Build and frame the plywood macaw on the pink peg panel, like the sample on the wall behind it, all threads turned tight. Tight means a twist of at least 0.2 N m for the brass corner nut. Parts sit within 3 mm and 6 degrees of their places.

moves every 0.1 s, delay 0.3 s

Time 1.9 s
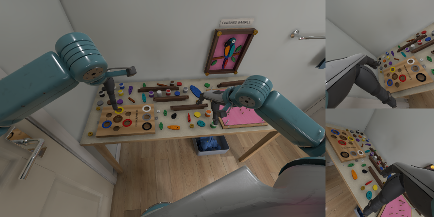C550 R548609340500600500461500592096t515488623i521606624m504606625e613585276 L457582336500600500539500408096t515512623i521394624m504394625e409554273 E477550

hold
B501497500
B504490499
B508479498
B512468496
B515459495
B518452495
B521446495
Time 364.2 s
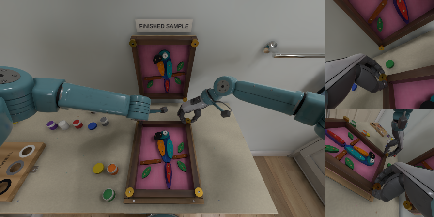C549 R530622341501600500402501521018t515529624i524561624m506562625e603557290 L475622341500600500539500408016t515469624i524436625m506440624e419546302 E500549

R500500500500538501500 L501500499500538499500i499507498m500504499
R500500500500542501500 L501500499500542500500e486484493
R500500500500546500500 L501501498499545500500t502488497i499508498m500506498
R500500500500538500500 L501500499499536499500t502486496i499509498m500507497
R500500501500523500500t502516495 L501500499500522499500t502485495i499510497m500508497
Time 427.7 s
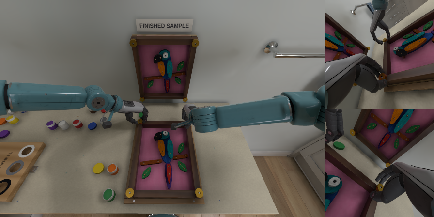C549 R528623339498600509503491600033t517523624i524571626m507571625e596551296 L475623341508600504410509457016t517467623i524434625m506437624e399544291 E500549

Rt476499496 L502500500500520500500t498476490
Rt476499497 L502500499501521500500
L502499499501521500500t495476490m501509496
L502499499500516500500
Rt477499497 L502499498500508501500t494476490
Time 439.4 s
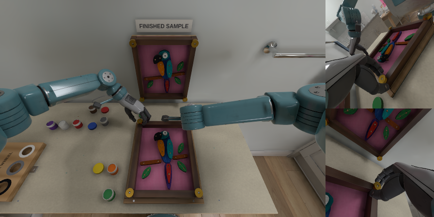C549 R530623340503600508536491593026t520525625i524567626m506566625e588554299 L475623341508600497405509530035t515478625i524429625m506428626e411556297 E500549

R502500498500520499500t496522491i498486496m500487495
R502501498500521499500
R503501498499521500500t499523490m499486494
R503501498499521499500t502523490m499485494
R503501498500522499500
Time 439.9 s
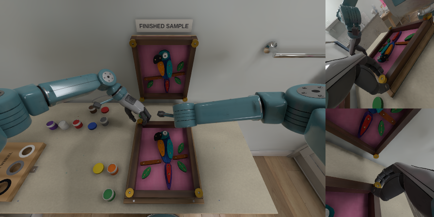C549 R530623340504600508555491583016t519533623i524564625m506565625e584556300 L475623341508600497405509530035t515478625i524429625m506428626e412556297 E500549

R503502497500522499500t506525490i498488496e482506502
R503502497500522499500
R502501498500520499500
R501501498500514499500t510525489m500488494
hold
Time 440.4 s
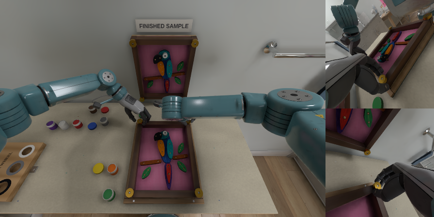C549 R530623340506600505580492559016t514532623i525563625m506563625e575560301 L475622341508600497405509530035t515478625i524429625m506428626e411556297 E500549

Rt514525490m500489495
hold
Rt511518494i497490497m500491497
Rt504506498i499497499m500497499
Rt500499500i500501500m500501500
Rt500498500
Rt500498500i499502500m500502500
Rt499498500i500502500m500502500
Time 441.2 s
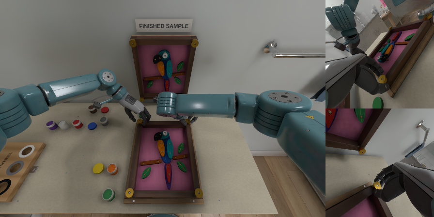C549 R530623340507600504587492548016t512532623i526564625m506563625e570561301 L475622341508600497405509530035t515478625i524429625m506428626e411556297 E500549

Rt500494500i499505500m500506500
Rt501493501i499506500
Rt502494501i498503500m500504500
Rt502497501
R500500500500499500500
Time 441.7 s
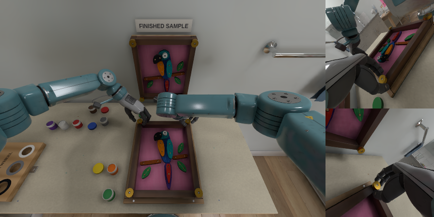C549 R530624340508600504588491546024t512529623i526568625m506567625e570562301 L475622341508600497405509530035t515478625i524429625m506428626e411556297 E500549

R500500500500493500500t501499500m500501500e505492502
R501500500500486500500e510485503
R501500500500482500500
R500499500500482500500
R500499500500482500500
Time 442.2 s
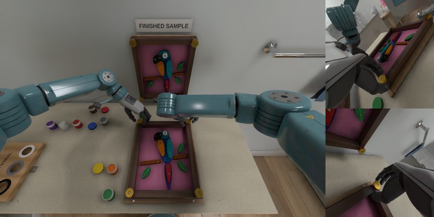C549 R530623340508600504586491550033t514523624i524571625m506571625e571560302 L475622341508600497405509530035t515478625i524429625m506428626e411556297 E500549

R500500500500482500500
R500500500500482500500e515490499
R500499500500482500500
R500499500500482500500e518496496
R501500500500482500500
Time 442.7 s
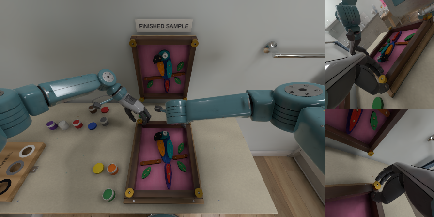C549 R530623340506600507565491575034t515522624i524571625m506571625e578556301 L475622341508600497405509530035t515478625i524429625m506428626e411556297 E500549

R502501500500482500500
R502500500500482500500t499501500
R502501500499482500500t497501500
R503501500499482500500t495501500
R504501500500482500500t493501500
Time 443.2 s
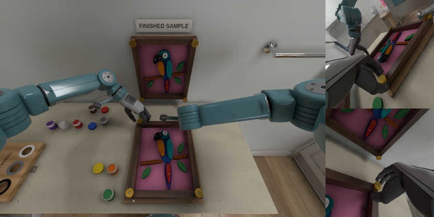C549 R530623340503600509537491592035t518521624i524571625m506571625e587553300 L475622341508600497405509530035t515478625i524429625m506428626e411556297 E500549

R504501500500484500500t491501500e515492494
R505501501500490499500t489501500
R505501501500496499500t487500500
Rt485500499
Rt484500499
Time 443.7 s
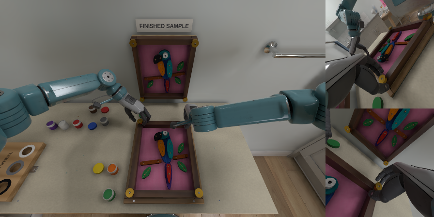C549 R529623340500600509506491599034t522523624i524571625m506571625e595550297 L475622341508600497405509530035t515478625i524429625m506428626e411556297 E500549

Rt488503499i500497500m500498500
R507502501t491509500i500492500m500493501
R508502501t492511500i500489500m500489501
R508503501t493503499i499500500m500500499
Rt493512496i499499499m500496497
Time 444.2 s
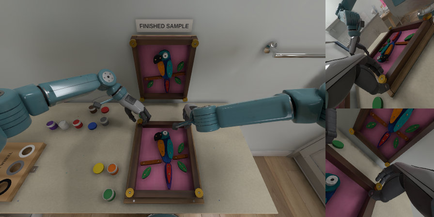C549 R529623340499600509502491600032t522523625i524570625m506570625e596549297 L475622341508600497405509530035t515478625i524429625m506428626e412556297 E500549

Rt494521492i498494497m499492495
R506502501500502499500t494528489i498489495m499487494
R505502501500509499500t494522491i498489496
R505501500500516499500t496520492i498487496m500486495
R505501500500520499500t496518493m500486495
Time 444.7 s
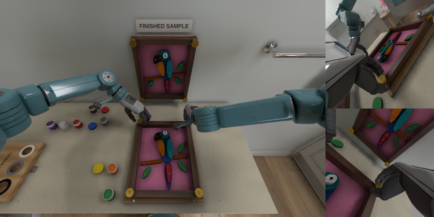C549 R530623340499600509502491600015t523536622i524564625m506567624e596549296 L475623341508600497405509530035t515478625i524429625m506428626e412556297 E500549

R505501499500521499500m500485495e483506506
R506502498499522499500e482505506
R506502498499522499500
R506502498499522499500
R506502497499522499500t499518492i498491497m498483493
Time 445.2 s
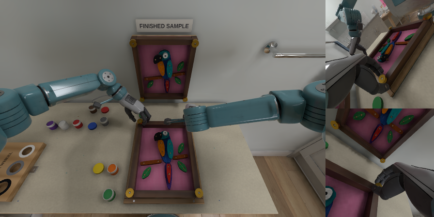C549 R529623340501600509529491595011t522538622i523561624m507568625e590552298 L475623341508600497405509530035t515478625i524429625m506428626e412556297 E500549

R506502497499522499500t500521491i498489497m498480493
R506502497499521499500
R507502496500515499500t502522491m499480492
hold
Rt500522491i497490496m500482493
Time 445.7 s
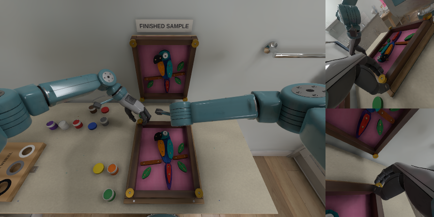C549 R529623340504600507560492580011t519538622i524559624m506568626e581556301 L475623341508600497405509530035t515478625i524429625m506428626e412556297 E500549

Rt500520491i497491496
Rt500515494i498493497m500487495
Rt500505498i499498499m499495498
R507503496t501500500i500501500m499500500
Rt500499500m499501500
Rt500498500i499501500m499501500
Rt500498500i499502500m499502500
Rt499492500i500506500m500505499
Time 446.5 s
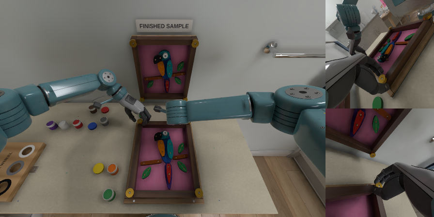C549 R529623340504600508566491575013t518536623i525560624m507570626e578558301 L475623341508600497405509530035t515478625i524429625m506428626e412556297 E500549

Rt498487501i498510500
R505502497499502499500t496485502i497510500m501501499
Rm500498500
R499500500500499500500t498497501i499501501m500497500
R499499501500493500500t499501500
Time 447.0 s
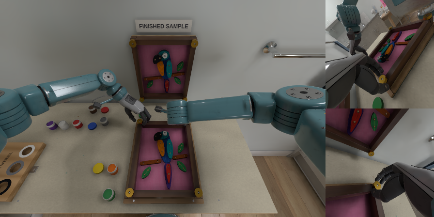C549 R530624340505600507567491574030t518527623i525569625m506575626e578558301 L475623341508600497405509530035t515478625i524429625m506428626e411556297 E500549

R500498501500487500500e510491500
R501499501500484500500
R500499500500484500500t500501500
R500499500500484500500
R501500500500484500500
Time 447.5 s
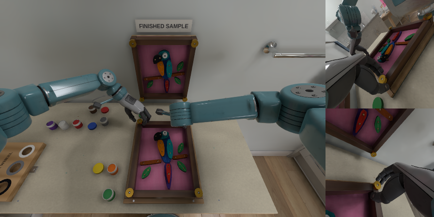C549 R530623340505600507557491582036t515521624i523572626m506572626e581556301 L475622341508600497405509530035t515478625i524429625m506428626e411556297 E500549

R502500500500490500500
Rt498502500
Rt496502500
hold
Rt496504500i500496500m500497500
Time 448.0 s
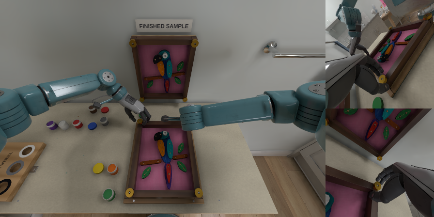C549 R530623340503600509536491593036t518521624i523572626m506572626e588553299 L475622341508600497405509530035t515478625i524429625m506428626e411556297 E500549

R503501501t497509500i500491500m500491500
R504502501t497510500i500491500m500491500
Rt498510498i500496499m500497499
Rt498520494i499493497m500495497
Rt499530488i498488495m500490494
R503501500500501499500t498529488i498487495m500489494
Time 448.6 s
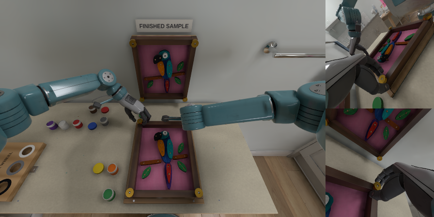C549 R530623340502600509536491593027t519524626i524566626m506565626e588553299 L475622341508600497405509530035t515478625i524429625m506428626e411556297 E500549

R503501499499508499500t496525489i498485495m499487495
R502500499500516499500t495523491e486503504
R502500499500520499500
R503501499500521499500t497524490
R503501498500521499500
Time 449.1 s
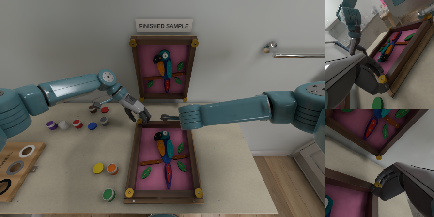C549 R530623340503600508542492590015t522534623i524564625m506564624e587554299 L475622341508600497405509530035t515478625i524429625m506428626e411556297 E500549

R503502498500521499500t501525489i498487496
R503502498500521499500e484507502
R504502498500522499500t506525489m500485493
R503501498500522499500
R502501498500520499500t509526489m500487494 L500500500
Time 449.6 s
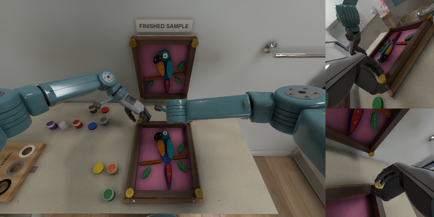C549 R530623341505600506570492571016t515533623i525563625m505565625e578558301 L475623341508600497405509530035t515478625i524429625m506428626e412556297 E500549

R502501498500514499500
Rt512526489i496487495m500489495
hold
Rt514525489
Rt511519494i497489497m500492497 Lt500499500
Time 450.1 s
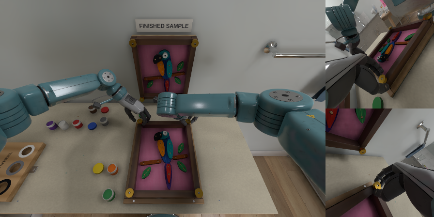C549 R530623340507600504587492548016t512533623i526563625m505563624e570561301 L475623341508600497405509530035t515478625i524429625m506428626e411556297 E500549

Rt504507498i498496499m500497499
Rt500499500i500501500m500501500
Rt500499500m500501500
Rt500498500i500502500m500502500
R501501499t499498500i500502500m500503500
Rt500493500i500505500m500506500
Rt501492501i499506500m500506501
Rt502494501i498504500
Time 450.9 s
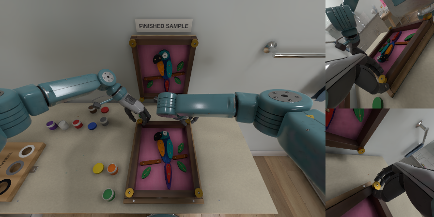C549 R530623340508600504588491547020t513530623i526566625m506564624e570561301 L475622341508600497405509530034t515478625i524429625m506428626e411556297 E500549

hold
Rt502499500 L500500500500499500500
R499500501i499500500 L500500500500492500500
R498499501 L499500500500485500500
R498499501 L499501500500482499500
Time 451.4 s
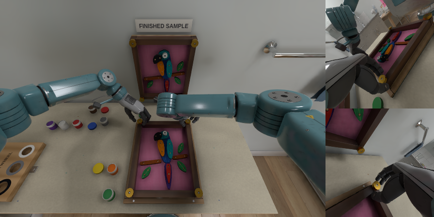C549 R530624340508600504588491546034t514522624i525572625m506571625e570561301 L475622341508600497405509530034t515478625i524429625m506428626e411556297 E500549

Rt501499500 L499501500500482500500
L499501499500482500500
L500500499500481500500e485490493
L500500499500481500500
L500499500500483500500
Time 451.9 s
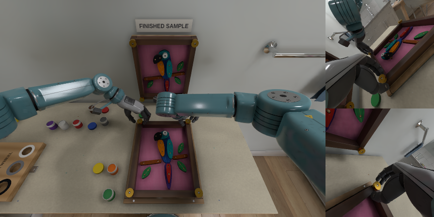C549 R530623340508600504588491546035t515522624i524572625m506571625e569561302 L475623341509600499401509506034t515478625i524429625m506428626e404556294 E500549

L500499500500489500500
hold
hold
hold
Rt500500501
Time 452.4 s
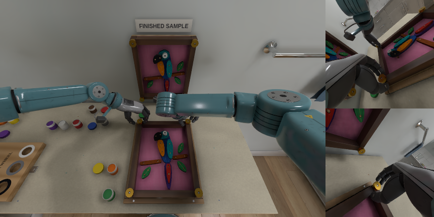C549 R530623340508600504588491546035t515521624i524572625m506571625e569561302 L475623341508600502403508476034t515478625i524429625m506428626e399551291 E500549

hold
R499500500 L500501500
Rt500501500
hold
L499500501
hold
Lt500496500i500501501m500503500
Rt501500499 Lt500490500i500507501m500509500
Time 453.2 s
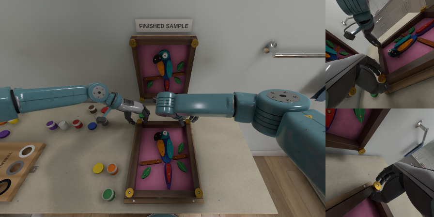C549 R530623340508600504588491546035t515522625i524572625m506571625e569561302 L475623341508600502403508476034t515478625i524429625m506428626e399551291 E500549

L500500501t500489500i500511501m500512500
Lt500494500i500507500m500506500
Lt500499499i500503499m500502499
Rt500499500 L498501500t500491497i499506498m500504497
L498501500500501500500t501484495i499509497m500508496
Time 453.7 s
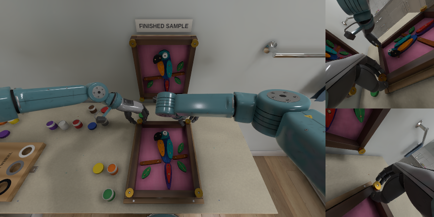C549 R530623340508600504588491546035t515522624i524572625m506571625e569561302 L474623341508600502403509476021t515470625i524434626m506434626e399551291 E500549

L499500500500508499500t502478492i498513496m499512495
L499500501500515500500t503476491i498515495m499513495
L500500501500519500500
L500500501500520500500t501480493i498513496m500511496e515506508
L501500501500520500500t499485495i497510497m500508497
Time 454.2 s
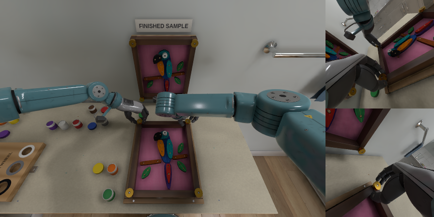C549 R530623340508600504588491546035t515522624i524572625m506571625e569561302 L474623341509600501402509480017t515467624i524435626m506436625e399552291 E500549

L501500500500520500500t498484495i497511497
L501500500500520500500t497482493i498512496
R500500499 L501500500500520500500t496480492m501508496
L501500499500520500500t494479492i498514495
L501500499500519500500
